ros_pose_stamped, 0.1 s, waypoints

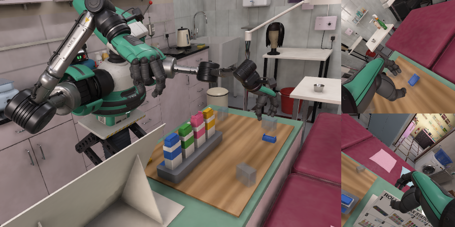R 522 -281 359, 1 0 -100, 100 -1 1, 38, tips 15 20 125, 24 73 125, 6 73 126, -10 41 66, -21 39 59. L 662 199 119, 0 -1 -100, -39 -92 1, 44, tips 15 -17 124, 24 -76 125, 6 -76 125, -10 -40 66, -21 -39 60. Base. Camera 929 -701 546, -58 71 -40, 79 60 -9
right_pose: {position: {x: 0.5221, y: -0.2808, z: 0.3589}, orientation: {x: 0.710, y: 0.704, z: 0.003, w: 0.005}}
right_gripper: {position: 0.0379}
right_thumb: {thumb_x: 0.0151, thumb_y: 0.0203, thumb_z: 0.1247}
right_index: {index_x: 0.0235, index_y: 0.0733, index_z: 0.1249}
right_middle: {middle_x: 0.0060, middle_y: 0.0733, middle_z: 0.1257}
right_ring: {ring_x: -0.0099, ring_y: 0.0406, ring_z: 0.0662}
right_little: {little_x: -0.0210, little_y: 0.0393, little_z: 0.0593}
left_pose: {position: {x: 0.6625, y: 0.1990, z: 0.1191}, orientation: {x: 0.980, y: -0.197, z: -0.001, w: 0.003}}
left_gripper: {position: 0.0442}
left_thumb: {thumb_x: 0.0153, thumb_y: -0.0170, thumb_z: 0.1240}
left_index: {index_x: 0.0238, index_y: -0.0763, index_z: 0.1252}
left_middle: {middle_x: 0.0059, middle_y: -0.0760, middle_z: 0.1248}
left_ring: {ring_x: -0.0097, ring_y: -0.0405, ring_z: 0.0662}
left_little: {little_x: -0.0212, little_y: -0.0392, little_z: 0.0598}
base: {forward: 0.0000, left: 0.0000, turn_left: 0.000}

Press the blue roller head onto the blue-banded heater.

right_pose: {position: {x: 0.5221, y: -0.2809, z: 0.3584}, orientation: {x: 0.710, y: 0.704, z: 0.003, w: 0.005}}
right_gripper: {position: 0.0367}
right_thumb: {thumb_x: 0.0151, thumb_y: 0.0205, thumb_z: 0.1247}
right_middle: {middle_x: 0.0060, middle_y: 0.0732, middle_z: 0.1257}
right_ring: {ring_x: -0.0099, ring_y: 0.0408, ring_z: 0.0659}
right_little: {little_x: -0.0209, little_y: 0.0385, little_z: 0.0598}
left_pose: {position: {x: 0.6730, y: 0.2031, z: 0.0906}, orientation: {x: 0.993, y: -0.115, z: -0.003, w: -0.001}}
left_gripper: {position: 0.0446}
left_thumb: {thumb_x: 0.0154, thumb_y: -0.0166, thumb_z: 0.1240}
left_index: {index_x: 0.0237, index_y: -0.0764, index_z: 0.1250}
left_middle: {middle_x: 0.0059, middle_y: -0.0763, middle_z: 0.1248}
left_little: {little_x: -0.0210, little_y: -0.0392, little_z: 0.0599}
base: {forward: 0.0001, left: -0.0004, turn_left: 0.000}
